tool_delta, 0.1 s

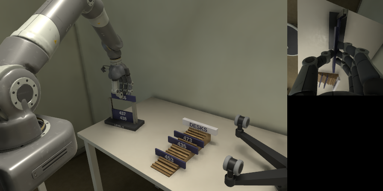R -149 449 1142, 6 99 9, 51 -10 86, 1, tips 0 -13 175, 30 12 178, 0 11 177, -30 10 178. Base. Camera 652, -3 38 93, 100 8 0

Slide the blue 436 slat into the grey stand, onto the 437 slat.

R523517503499501500499t500536478i500479490m500480491r500480490 B500500500
